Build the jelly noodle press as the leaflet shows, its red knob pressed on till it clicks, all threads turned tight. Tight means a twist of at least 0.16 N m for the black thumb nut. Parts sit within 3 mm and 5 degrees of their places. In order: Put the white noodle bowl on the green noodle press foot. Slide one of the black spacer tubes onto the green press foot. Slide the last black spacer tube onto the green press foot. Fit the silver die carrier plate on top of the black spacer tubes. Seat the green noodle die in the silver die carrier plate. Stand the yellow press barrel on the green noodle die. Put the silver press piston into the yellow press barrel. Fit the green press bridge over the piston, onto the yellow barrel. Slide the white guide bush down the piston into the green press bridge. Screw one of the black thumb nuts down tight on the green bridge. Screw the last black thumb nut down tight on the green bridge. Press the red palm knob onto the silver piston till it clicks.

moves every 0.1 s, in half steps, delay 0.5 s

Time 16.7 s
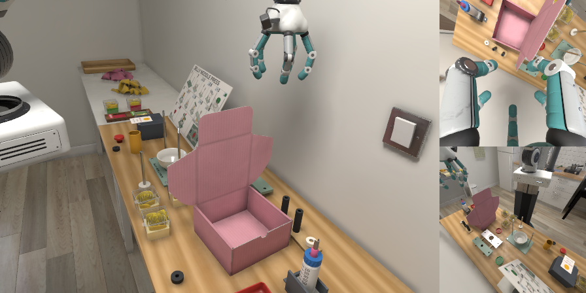C528 R540549434500600500502500600087t500446647i547485647m529540647r470542647l452485647e445465404

R515564490500508498500t500511500i494502500m496494500r507490500l507502500
R509566493t500511500i494502500m497495500r504495500l506502500
R506568497t500506500i498500499m499498499r501498499l502501499
R502570498t500503498i491503497m495493497r504494497l508503497
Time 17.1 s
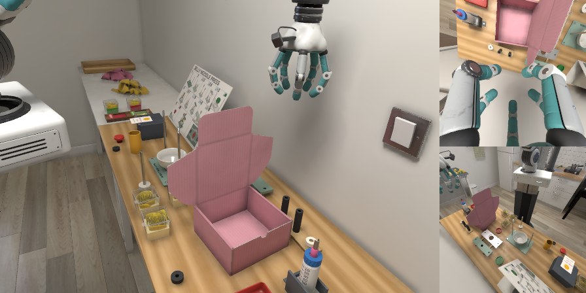C528 R549558431499600500523500597065t500456647i536489647m522530647r477532647l464489647e452471404

R500570498t500501500i498500500m499499500r501498500l502501500
R498568498t500504500m499499500
R498568500t500502500i499500499m499499499r501499499l501500499
R496568501t500500501i501500500m500501500r500501500l499500500
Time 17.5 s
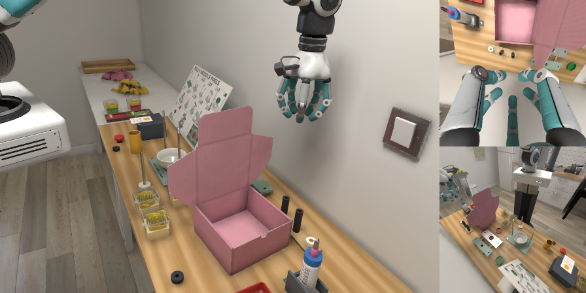C528 R552573429500600500528500596042t500469647i527491647m517523647r484522647l473491647e458477404

R496570501t500502500m500501501
R498568500t500503499i497501499m498498499r502497499l503501499
R498568498t500501500i501500501m501501501r499501501l500499501
R498564498t500502499i498501499m499498499r501498499l502500499
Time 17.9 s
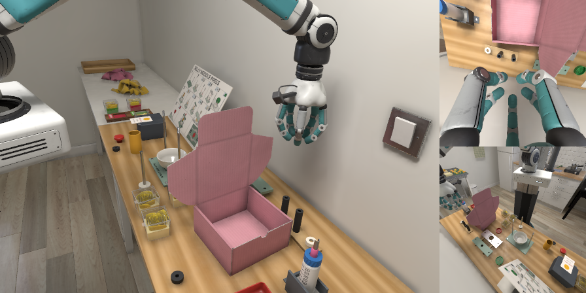C528 R553588429500600500528500596036t500472646i524492646m515520646r485520647l476492646e462483405

R498558498t500500501i502499501m501501501r499502501l498499501
R498548500m501501501
R498534500
R498522500
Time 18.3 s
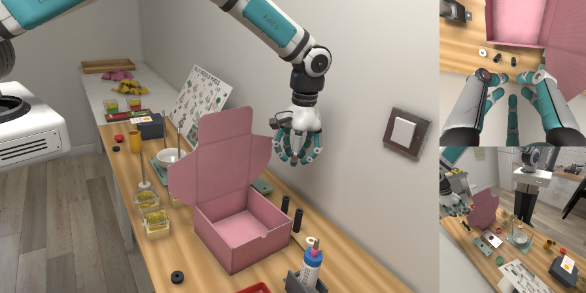C528 R553604429500600500528500596033t500475646i522493646m514519646r486519646l477493645e466490406

R498510498
hold
hold
hold
